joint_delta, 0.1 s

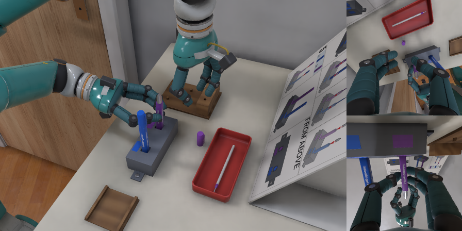R joints 143 -18 -107 63 46 -83 31, 496 313 81, 96 12 -24, -12 99 0, 8, tips 0 -13 145, 12 11 146, -12 11 146. L joints 133 75 -94 78 -72 95 -85, 582 323 159, 2 3 -100, -42 -91 -4, 28, tips 0 23 145, 12 -22 146, -12 -22 146. Torso joints 380. Camera 756 -166 638, -29 63 -72, 92 39 -3

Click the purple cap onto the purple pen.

R497499498492498507497492t500515493i500490496m500489496 L461479481496483459700499t500500500i500500500m500501500
